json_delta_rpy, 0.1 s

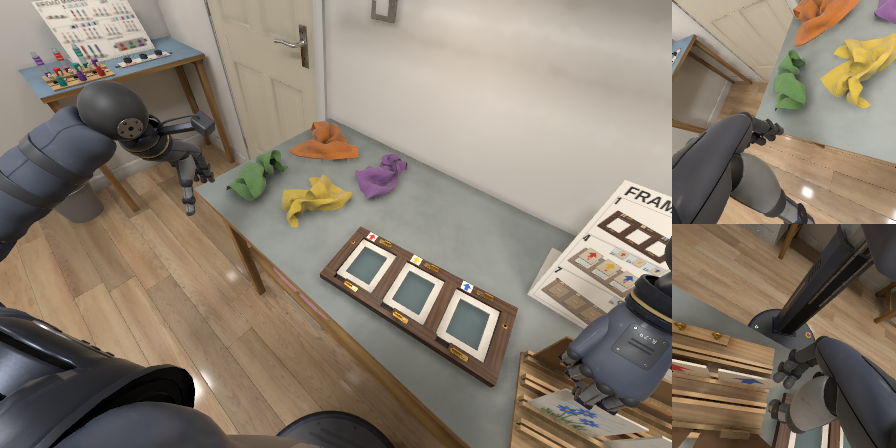R 336 -288 172, 15 -21 -97, -87 43 -23, 20, tips 15 30 124, 24 64 126, 6 64 125, -10 40 66, -22 39 59. L 423 436 227, -14 -6 -99, -90 -40 16, 96, tips 15 12 123, 21 -106 124, 4 -106 125, -13 -107 122, -28 -104 102. Base. Camera 123 27 612, 62 23 -75, 35 -94 0

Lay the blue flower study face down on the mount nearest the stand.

{"right": {"position": {"x": -6.9, "y": -13.2, "z": -1.6}, "rotation": {"roll": -0.1, "pitch": 0.5, "yaw": 3.9}, "grip": 0.21}}
